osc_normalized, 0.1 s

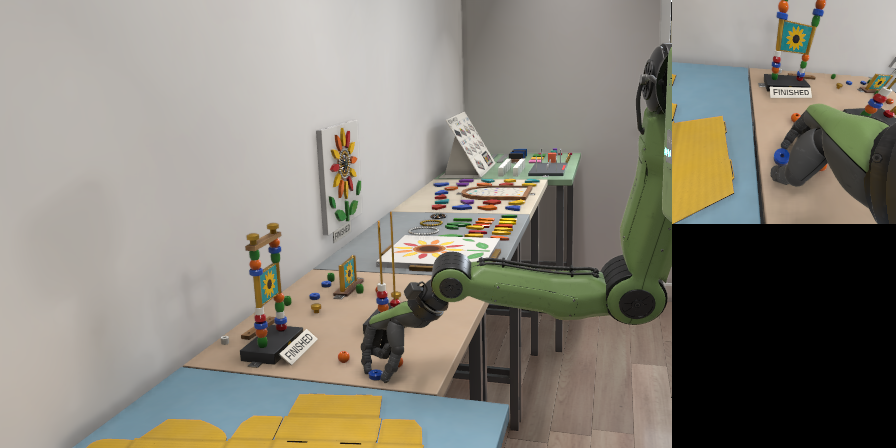R 542 -246 15, 25 28 -93, 75 -66 0, 18, tips 16 23 124, 15 69 125, 6 44 74, -10 40 66. Base. Camera 357 913 554, 20 -95 -22, -98 -19 -6

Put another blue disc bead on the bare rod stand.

[0.000, 0.000, 0.000, 0.000, 0.000, 0.000, 0.72, 0.000, 0.000, 0.000, 0.000, 0.000, 0.000, 0.000, 0.000, 0.000, 0.000, 0.000, 0.000, 0.000, 0.000, 0.000]
